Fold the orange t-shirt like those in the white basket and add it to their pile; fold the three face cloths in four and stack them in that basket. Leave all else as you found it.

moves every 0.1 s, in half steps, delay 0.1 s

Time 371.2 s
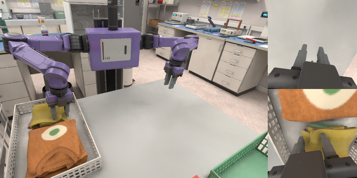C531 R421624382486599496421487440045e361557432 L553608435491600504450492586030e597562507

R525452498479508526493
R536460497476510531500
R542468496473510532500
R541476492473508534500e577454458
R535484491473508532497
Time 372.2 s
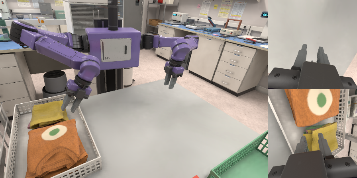C531 R433613380453583472428445458032e382543422 L553608435491600504450492586030e597562507

hold
hold
R500500500
R498502500
R494508499502500500500
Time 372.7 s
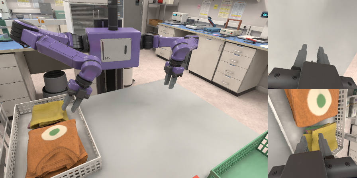C531 R433613380452583471428444458032e383542422 L553608435491600504450492586030e597562507

R491514496
R487520495
R485524494
R483528494501502502500
R485526494
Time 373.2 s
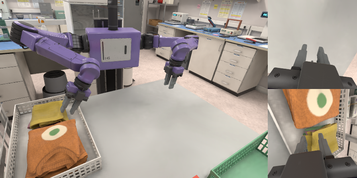C531 R430616379452583472428444458032e382544421 L553608435491600504450492586030e597562507

R489520495
R493512496
hold
hold
hold
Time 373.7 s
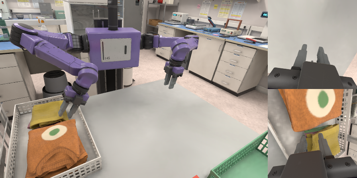C531 R428620378451583472429444458032e381546421 L553608435491600504450492586030e597562507

hold
R496504499497498505503e500506498
R490506498493498511508e507504496
R483508496487498519500e517502492
R479508493484498523500
R477508492487500519500
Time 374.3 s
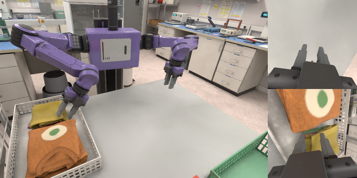C531 R427621378446578468433437460040e383546420 L553608435491600504450492586030e597562507

R477508492493500513500
R476506490496500507500
R474506489
R478504488497500503500
R484502492
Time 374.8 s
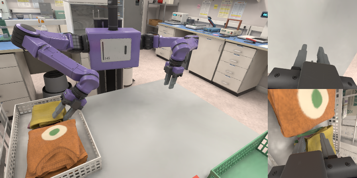C531 R422622376440572464438430464040e383547420 L553608435491600504450492586030e597562507

R491500494
hold
hold
hold
R502502500500500500488
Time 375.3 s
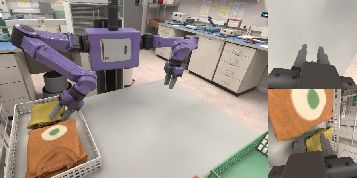C531 R420623375439571464439429464040e382547420 L553608435491600504450492586030e597562507

R503504503500500500476
R505504503
R505506503500500500492
R503506503500500500492
R503506503500500500495
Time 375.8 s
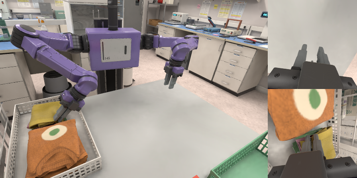C531 R421623375439571464439429464009e383547420 L553608435491600504450492586030e597562507

R501502502500500500495
R502502500
hold
R500500500
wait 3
R503498505500498500500
R508496508500496502500
